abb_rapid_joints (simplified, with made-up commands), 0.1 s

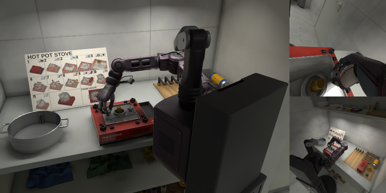R joints 101 25 -100 87 129 -61 -54, 471 37 89, 0 0 -100, -28 96 0, 17, tips 11 25 104, 21 54 105, 4 55 105, -8 34 48, -18 34 43. Torso joints 538. Base. Camera -339 466 643, 69 -54 -47, -62 -79 1
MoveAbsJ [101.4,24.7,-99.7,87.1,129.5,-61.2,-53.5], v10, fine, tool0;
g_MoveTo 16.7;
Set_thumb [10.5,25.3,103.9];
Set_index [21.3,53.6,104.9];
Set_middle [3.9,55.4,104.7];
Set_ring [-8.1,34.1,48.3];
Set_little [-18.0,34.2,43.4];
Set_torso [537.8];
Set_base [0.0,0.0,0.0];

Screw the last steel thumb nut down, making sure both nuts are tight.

MoveAbsJ [109.8,28.1,-109.7,99.6,118.5,-42.4,-20.9], v500, fine, tool0;
g_MoveTo 2.2;
Set_thumb [12.5,41.3,98.9];
Set_index [18.3,46.6,102.9];
Set_middle [5.7,49.1,102.7];
Set_ring [-8.1,34.4,48.0];
Set_little [-17.8,34.3,43.0];
